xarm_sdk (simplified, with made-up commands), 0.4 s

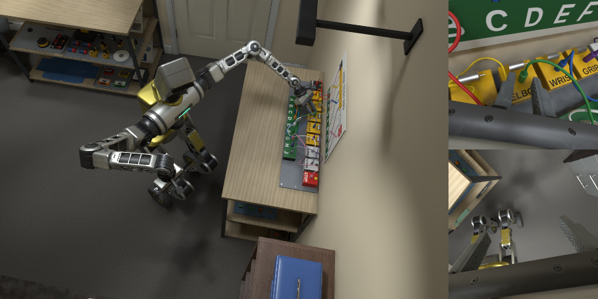R 339 -318 335, 0 0 -100, 0 -100 0, 110. L 524 589 82, 78 0 -63, -1 -100 0, 26. Base. Camera 836 -627 1634, -30 39 -87, 77 64 3
right.set_servo_cartesian([339.2, -318.2, 335.0, -180.0, 0.0, 0.0])
right.set_gripper_position(850)
left.set_servo_cartesian([523.7, 588.7, 81.5, -179.6, -51.1, -0.7])
left.set_gripper_position(197)
base.move(0.0, 0.0, 0.0)

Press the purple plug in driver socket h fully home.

right.set_servo_cartesian([339.0, -318.3, 334.9, -180.0, 0.0, 0.0])
left.set_servo_cartesian([499.8, 589.3, 103.0, -179.7, -51.2, -0.7])
base.move(-0.1, 0.0, 0.0)
